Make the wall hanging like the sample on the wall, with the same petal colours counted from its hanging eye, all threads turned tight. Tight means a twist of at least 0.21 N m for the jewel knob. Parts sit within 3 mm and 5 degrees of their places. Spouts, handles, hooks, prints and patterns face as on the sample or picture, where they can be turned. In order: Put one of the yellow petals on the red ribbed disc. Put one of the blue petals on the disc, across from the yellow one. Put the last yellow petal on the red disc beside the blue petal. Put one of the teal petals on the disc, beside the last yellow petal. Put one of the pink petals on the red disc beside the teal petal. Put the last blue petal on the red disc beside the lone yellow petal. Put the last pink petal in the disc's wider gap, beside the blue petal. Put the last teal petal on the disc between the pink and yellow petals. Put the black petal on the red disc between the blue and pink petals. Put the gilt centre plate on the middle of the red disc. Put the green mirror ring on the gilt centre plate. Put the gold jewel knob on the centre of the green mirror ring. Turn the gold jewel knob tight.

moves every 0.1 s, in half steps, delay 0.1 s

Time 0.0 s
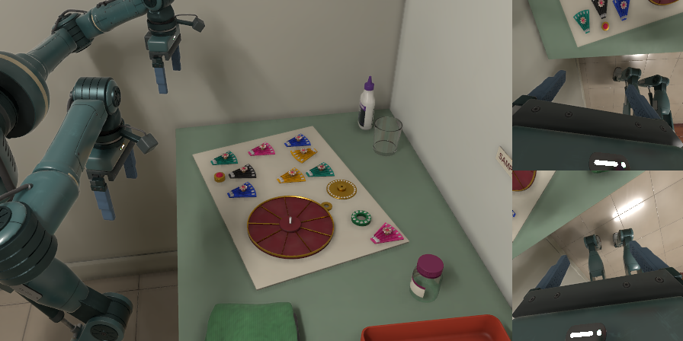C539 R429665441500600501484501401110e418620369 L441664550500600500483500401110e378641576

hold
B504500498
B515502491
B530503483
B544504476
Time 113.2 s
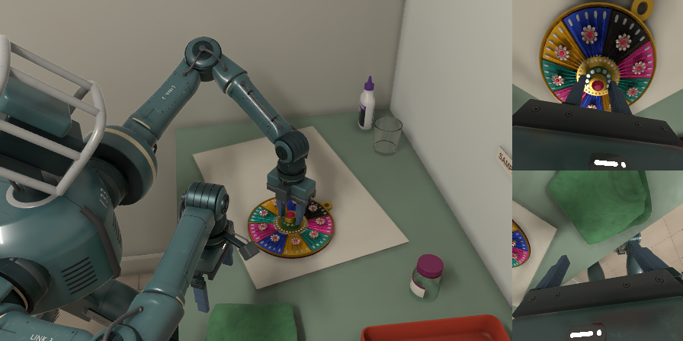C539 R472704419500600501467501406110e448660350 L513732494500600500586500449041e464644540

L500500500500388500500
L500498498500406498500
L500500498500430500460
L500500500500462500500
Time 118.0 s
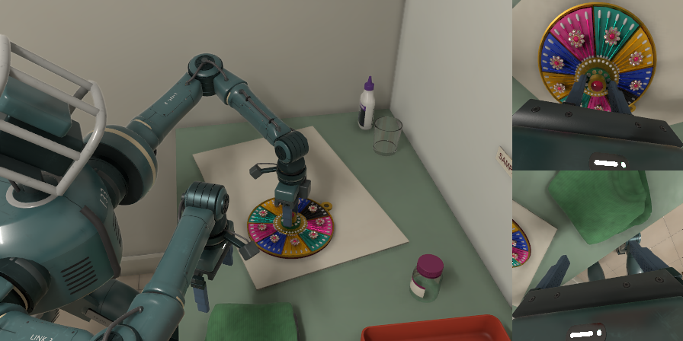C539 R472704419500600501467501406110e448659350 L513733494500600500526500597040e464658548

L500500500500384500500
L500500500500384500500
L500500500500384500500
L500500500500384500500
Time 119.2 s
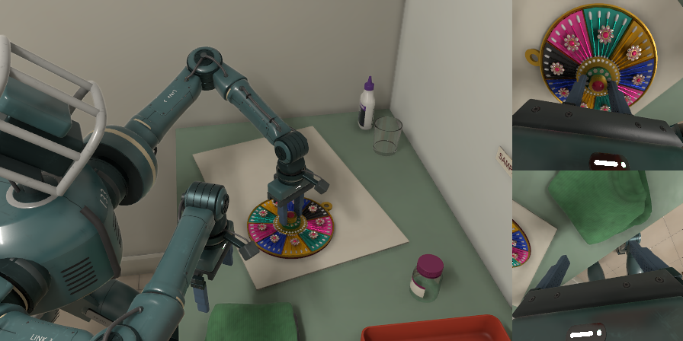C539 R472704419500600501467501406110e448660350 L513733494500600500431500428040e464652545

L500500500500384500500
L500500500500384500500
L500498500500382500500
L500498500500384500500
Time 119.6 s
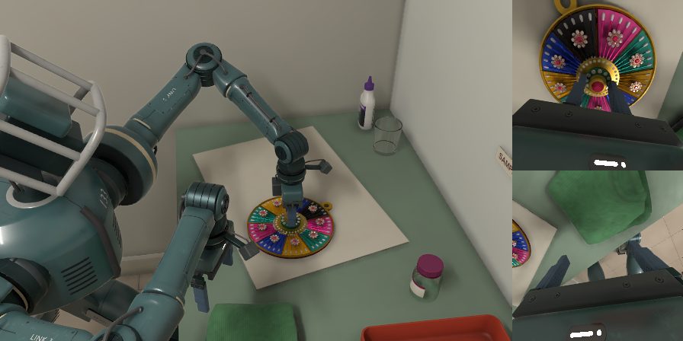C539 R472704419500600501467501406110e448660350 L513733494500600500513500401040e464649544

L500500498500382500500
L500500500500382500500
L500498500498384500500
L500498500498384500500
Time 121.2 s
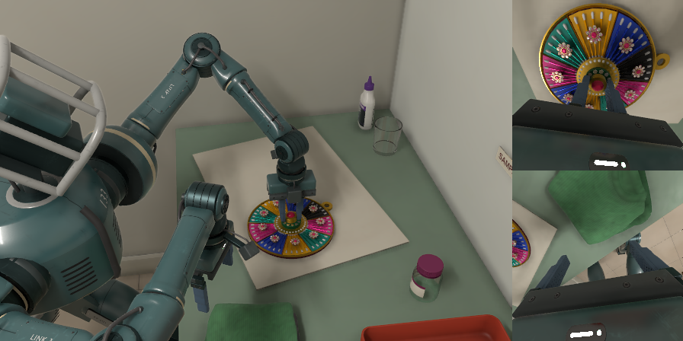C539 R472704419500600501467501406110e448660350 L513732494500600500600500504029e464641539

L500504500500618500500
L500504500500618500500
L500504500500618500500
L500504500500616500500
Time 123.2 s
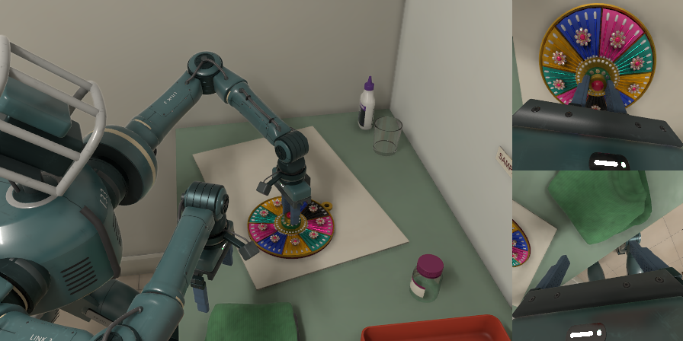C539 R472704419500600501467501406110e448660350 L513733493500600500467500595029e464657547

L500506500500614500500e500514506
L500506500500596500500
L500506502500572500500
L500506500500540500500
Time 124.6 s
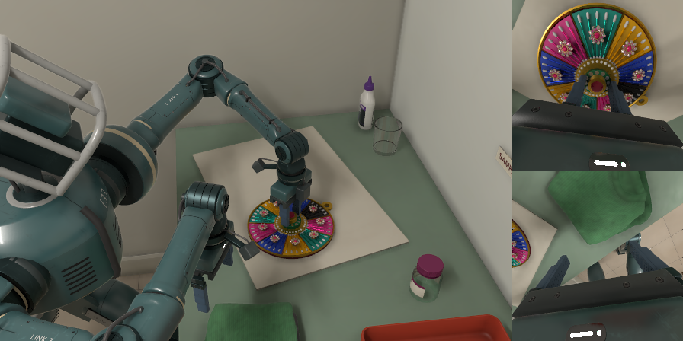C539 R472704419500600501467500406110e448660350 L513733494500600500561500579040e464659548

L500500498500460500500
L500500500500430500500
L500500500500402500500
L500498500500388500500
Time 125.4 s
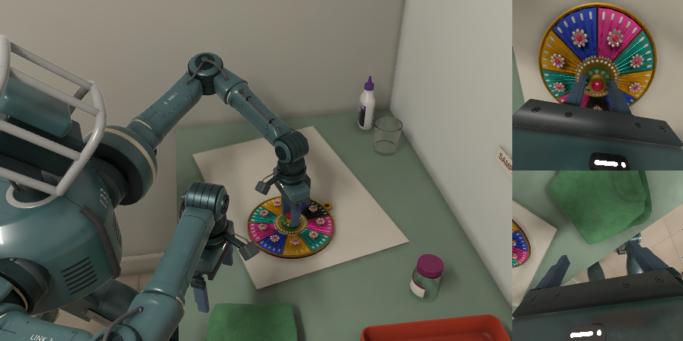C539 R472704419500600500467500406110e448660350 L513733494500600500452500588040e464657547

L500500500500382500500e500496498
L500500500500382500500
L500500500500384500500
L500498500500384500500
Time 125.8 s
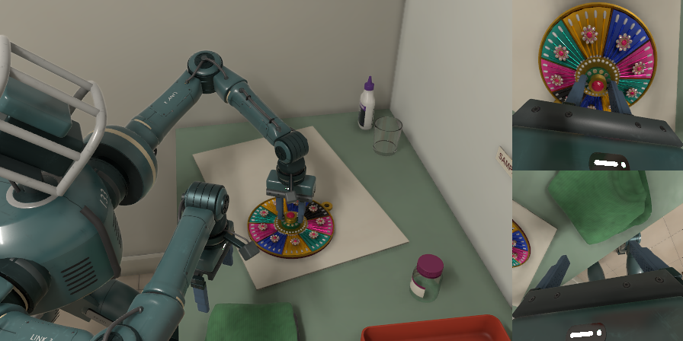C539 R472704419500600500467500406110e448660350 L513733494500600500402500518040e464656547

L500500500500384500500
L500500500500384500500
L500500500500384500500
L500498498500384500500
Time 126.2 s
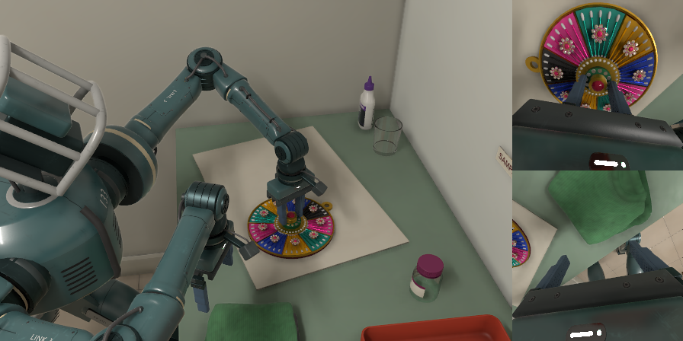C539 R472704419500600500467501406110e448660350 L513733494500600500423500436040e464653545

L500498500500384500500e500492496
L500500500498384500500
L500502500498382500500
L500500500500382500500
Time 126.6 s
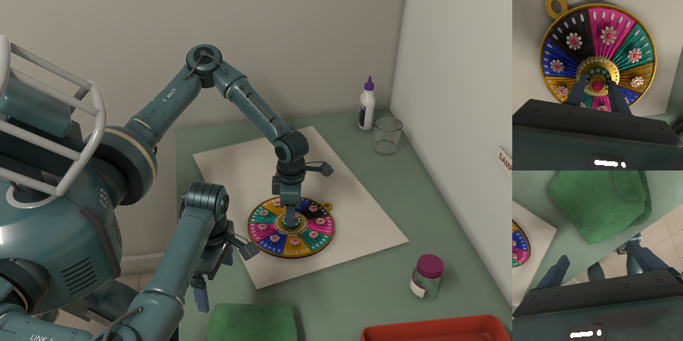C539 R472704419500600500467500406110e448660350 L513733494500600500501500400040e464650544

L500498500500382500500
L500498500500382500500
L500500500500384500500
L500500498500384500500
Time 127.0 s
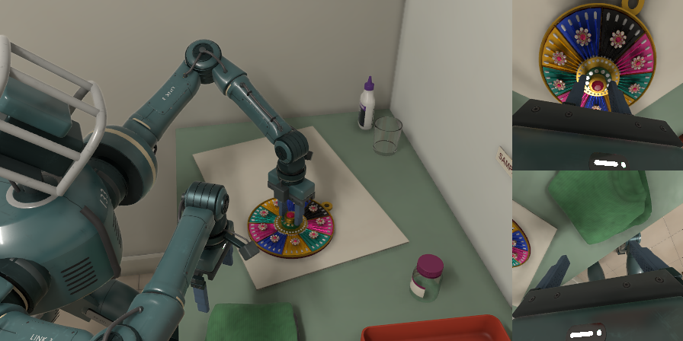C539 R472704419500600500467500406110e448660350 L513733494500600500578500438040e464646542

L500500500500384500500
L500500500500394500500
L500498500500416500500
L500498500500444500460
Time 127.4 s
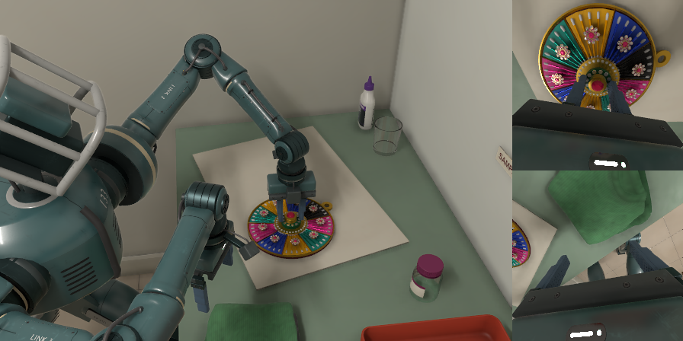C539 R472704419500600500467500406110e448660350 L513733494500600500598500517040e464641538

hold
L500500500500496500500
hold
hold
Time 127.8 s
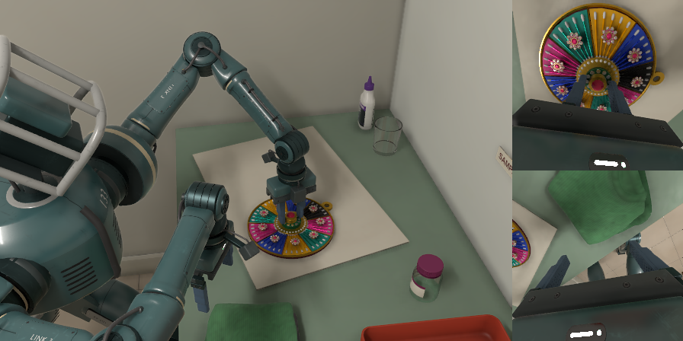C539 R472704419500600500467501406110e448660350 L513733494500600500591500541040e464639537

hold
hold
hold
L500502500500514500500
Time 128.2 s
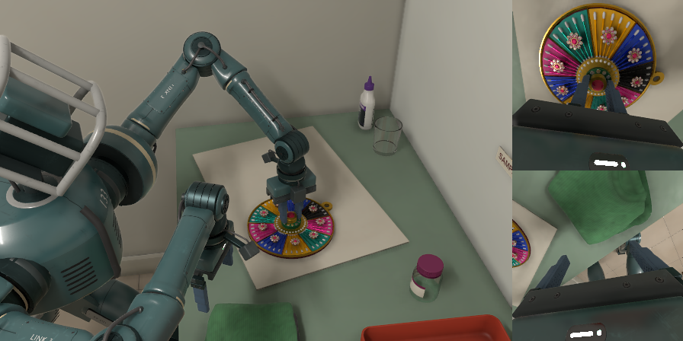C539 R472704419500600501467501406110e448660350 L513732494500600500591500541030e464639537

L500502500500540500500
L500504500500570500500
L500504500500596500500
L500506500500612500500
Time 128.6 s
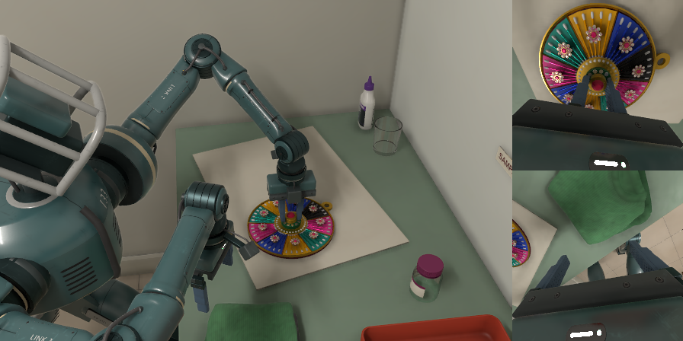C539 R472704419500600501467501406110e448660350 L513732494500600500600500504030e464641539

L500506500500618500500
L500506500500616500500
L500506500500618500500
L500506500500618500500
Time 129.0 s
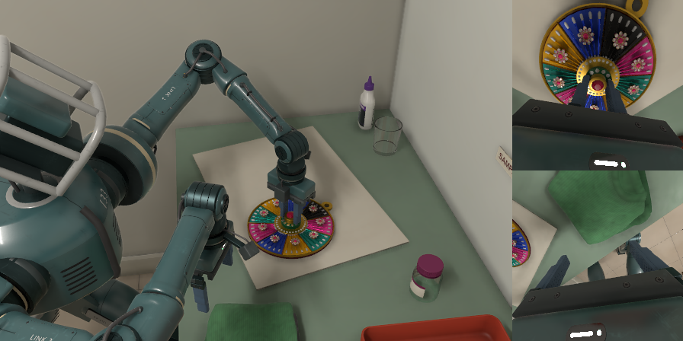C539 R472704419500600501467501406110e448660350 L513732493500600500567500426030e464647542

L500506500500618500500
L500506500500618500500
L500506500500618500500
L500506500500618500500
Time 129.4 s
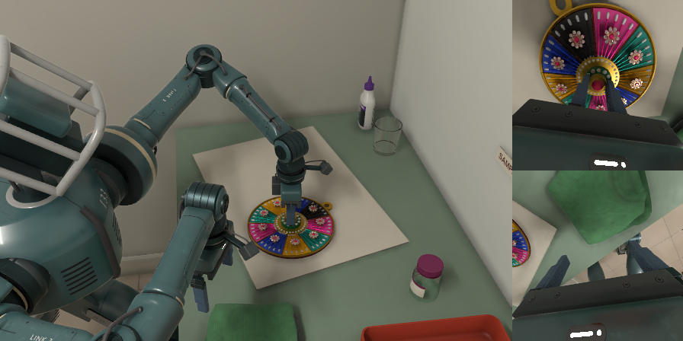C539 R472704419500600501467501406110e448660350 L513733494500600500484500401030e464651545

L500506500500616500500
L500506500500618500500
L500506500500618500500
L500506500500618500500
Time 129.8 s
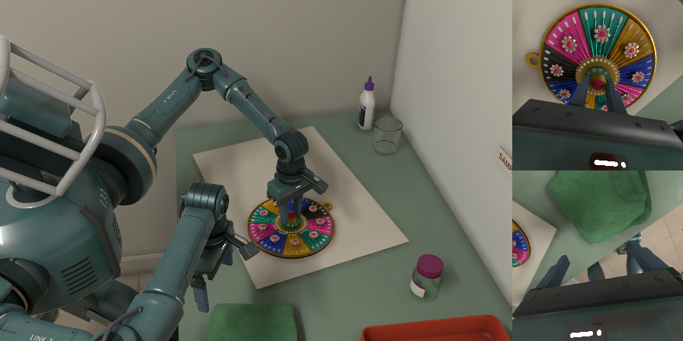C539 R472704419500600501467501406110e448660350 L513733494500600500414500449030e464654546

L500506500500618500500
L500506500500620500500
L500506500500620500500
L500506500502620500500
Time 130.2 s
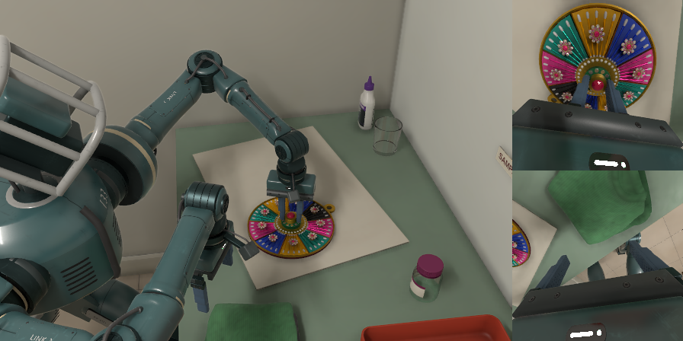C539 R472704419500600501467501406110e448660350 L513733493500600499406500534030e464655547

L500506502502618500500
L498506502500620500500
L498506500500620500500
L498506500500620500500e502516504
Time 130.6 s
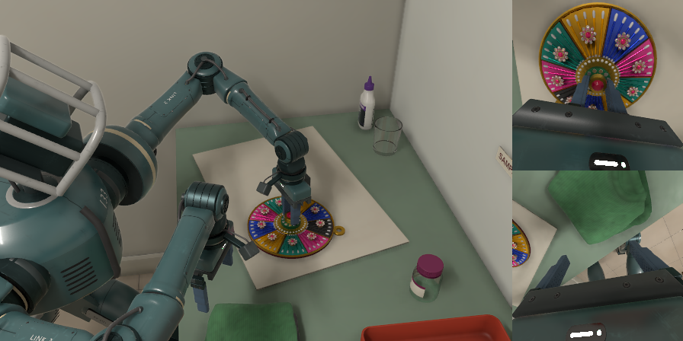C539 R472704419500600501467501406110e448660350 L513733494500600500467500594030e464657547

L500504500500620500500
L500504502502606500500
L500504500502586500500
L500504500500558502500
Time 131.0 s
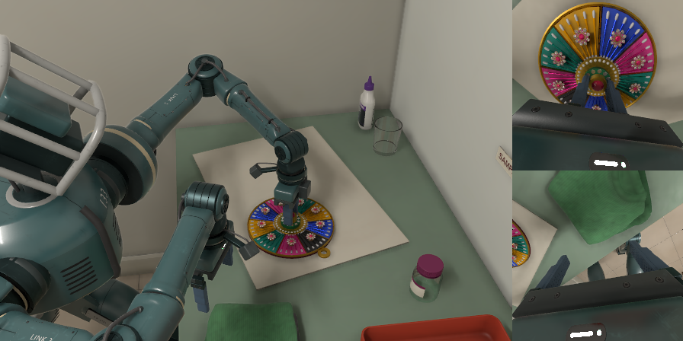C539 R472704419500600501467501406110e448659350 L513733494500600500546500589030e464659548

L500504500500526502500
hold
hold
hold
L498502500500502500512
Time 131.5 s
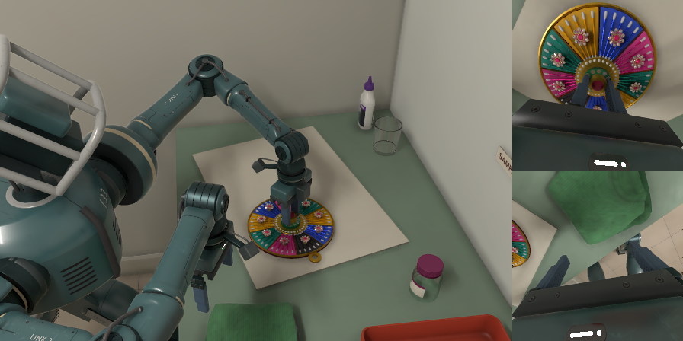C539 R472704419500600501467501406110e448660350 L513733494500600500561500579030e464659548

hold
hold
hold
hold
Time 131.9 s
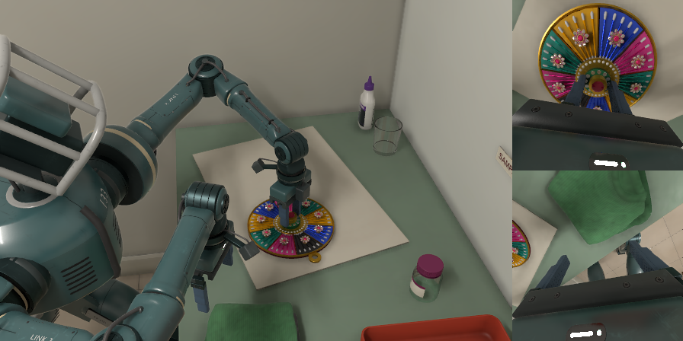C539 R472704419500600501467501406110e448660350 L513733494500600500562500579042e464659548

L500496500500496500500
L500486500500492500540
L500468500500484500540
L500448500500474500540
L494430500500464500540
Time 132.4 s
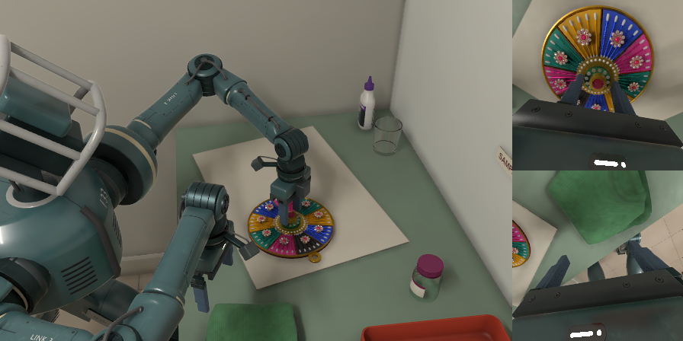C539 R472704419500600501467501406110e448659350 L513730494500600500556500583054e463658548

L484420499500458500540
L462426498500462500538
L444440497500470500500
L436464497500480500500
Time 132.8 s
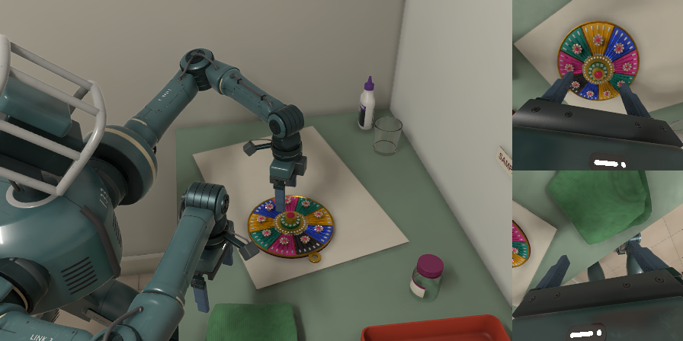C539 R472704419500600501467501406110e448659350 L509714493500600500531500595090e459656550

L438484497
L458496498500498502500
L478500499
L490500500
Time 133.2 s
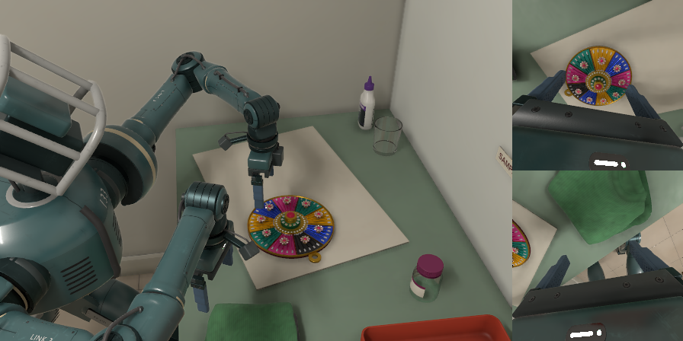C539 R472704419500600501467501406110e448660350 L497708493500600500522500598110e454660555

hold
hold
hold
hold
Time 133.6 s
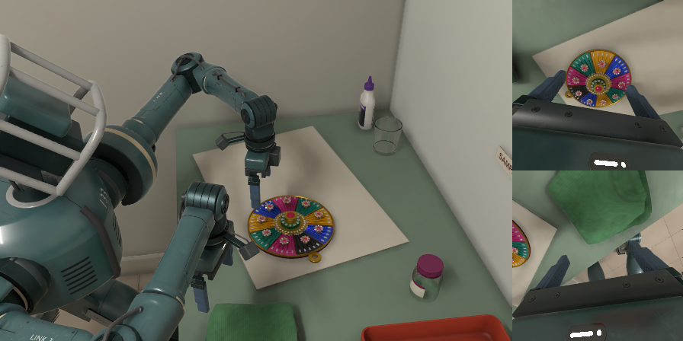C539 R472704419500600501467501406110e448660350 L496708493500600500522500598110e454660555

hold
hold
hold
hold
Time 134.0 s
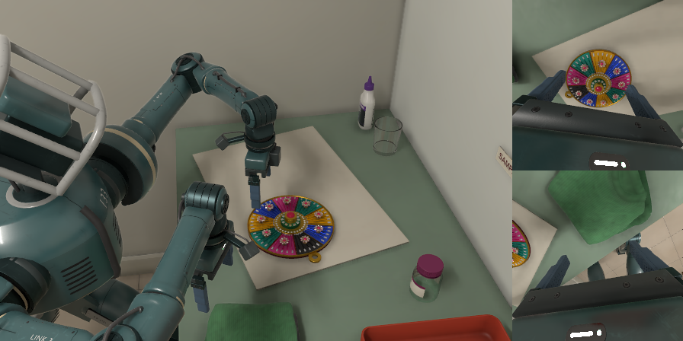C539 R472704419500600501467501406110e448659350 L496708493500600500522500598110e454660555

hold
hold
hold
hold
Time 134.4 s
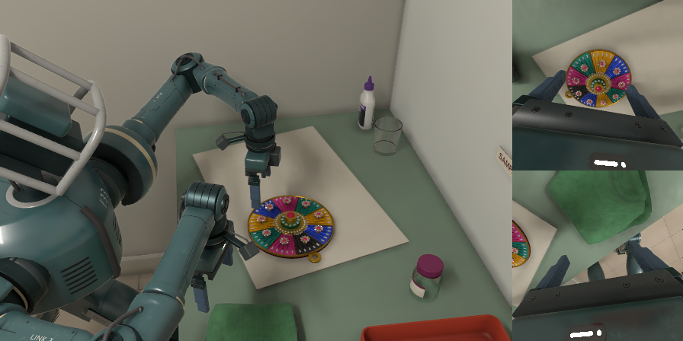C539 R472704419500600501467501406110e448659350 L496708493500600500522500598110e454660555

done
